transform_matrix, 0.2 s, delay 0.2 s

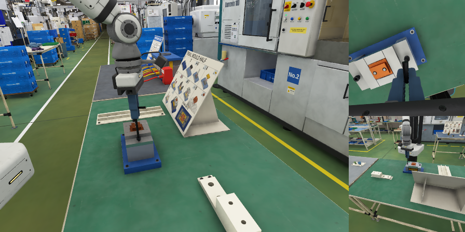R 464 246 169, 1 0 -100, -1 -100 0, 5. Base. Camera 598 -315 405, -4 91 -40, 100 2 -4
matrix: 1.000 -0.015 0.007 0.464 -0.015 -1.000 0.002 0.246 0.007 -0.002 -1.000 0.169; gripper: 0.005
base: 0.000 0.000 0.000

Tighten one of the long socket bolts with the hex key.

matrix: 0.564 0.826 0.009 0.464 0.826 -0.564 0.002 0.246 0.007 0.007 -1.000 0.168; gripper: 0.000
